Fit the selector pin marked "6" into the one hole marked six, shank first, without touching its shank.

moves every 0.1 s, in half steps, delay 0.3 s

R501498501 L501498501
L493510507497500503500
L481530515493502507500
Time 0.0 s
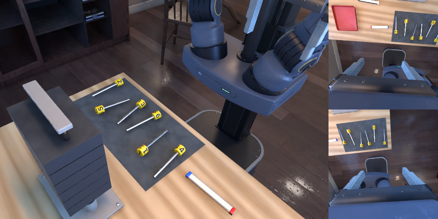C545 R483549440500600500433500574110e513522505 L554557356500600500433500574110e617521398

L470548524489504512500
L461562529484506518500
L458564529480506522500
L456562531480508525500
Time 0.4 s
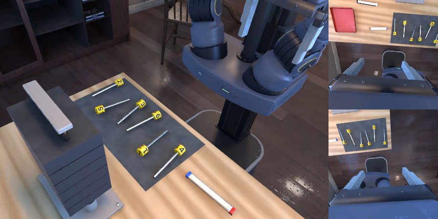C545 R483549440500600500433500574110e513522505 L551563359496600496434500575110e619521400

L458558529480508525500
L458558529480506525500
L458560529480506528500
L456562531480508528500
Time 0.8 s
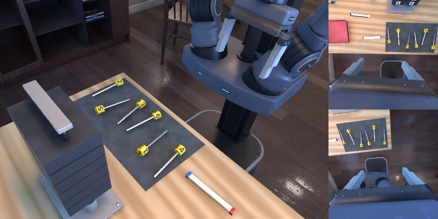C545 R483549440500600500433500574110e513522505 L541577364479596483438500578110e627521404

L461556529484508524500
L466550526488506516500
L476538521492502512500
L484524515496502507500
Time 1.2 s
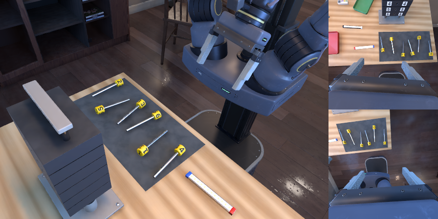C545 R483549440500600500433500574110e513522505 L532590370461588472442500581110e630521405

L492510509
L499504504
hold
L501500501499500501500
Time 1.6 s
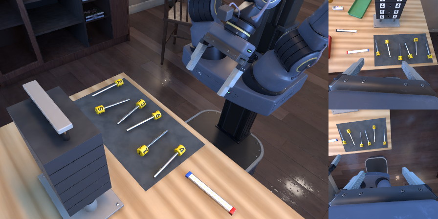C545 R483549440500600500433500574110e513522505 L528596373456584469443500582110e627521404

hold
hold
hold
hold
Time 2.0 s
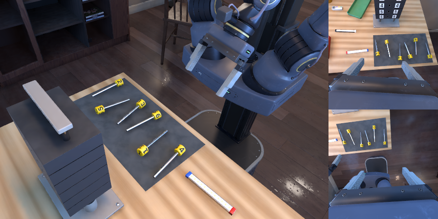C545 R483549440500600500433500574110e513522505 L528596374455584469443500582110e627521404

hold
L503496500
hold
L503498503
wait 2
L485512514501500499494
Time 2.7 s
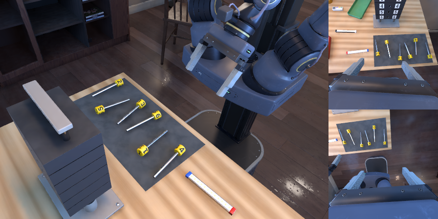C545 R483549440500600500433500574110e513522505 L528596374455584469443500582110e628521404

L469528526503500497478
L454544537504500493500
L447554544507500490460
L447562547508500488464
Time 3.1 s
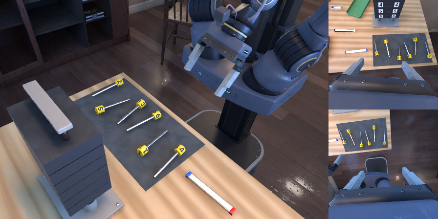C545 R483549440500600500433500574110e513522505 L525599376456585470443500582110e623521403

L449566545509500487462
L453570541510500485500
L455574538510500485490
L462580530511500488500
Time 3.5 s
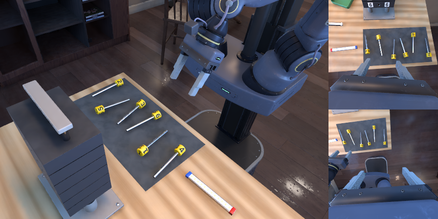C545 R483549440500600500433500574110e513522505 L514611385464590474443501582060e604522398

L469582526509500490500
L478572515507500493500
L486558509
L493538502
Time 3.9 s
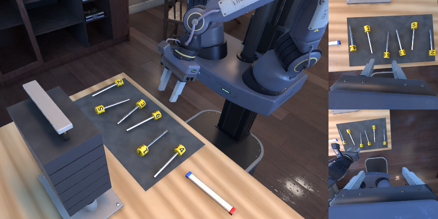C545 R483549440500600500433500574110e513522505 L505628392473595481443500582050e584527395

L499524501
L500510500
hold
hold
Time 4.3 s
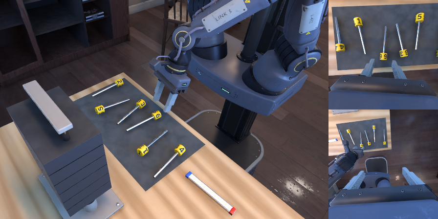C545 R483549440500600500433500574110e513522505 L503638393475595482443500582050e576531395

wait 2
L499512499
L496524496499500501496
R501500501 L494532495
L494530495500500500495
